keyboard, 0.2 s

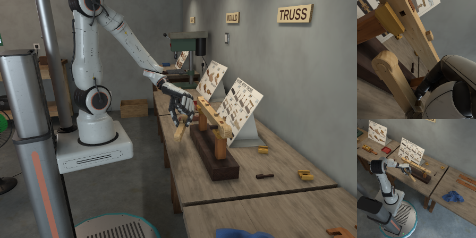R 8 430 1067, 0 85 -53, 97 -12 -19, 8, tips 22 47 176, 23 88 178, 9 64 89, -14 61 79, -31 59 72. Base. Camera 592, -1 36 93, 100 2 0

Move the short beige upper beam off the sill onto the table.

> a3 f33 w33 k2 q7 j1 x8
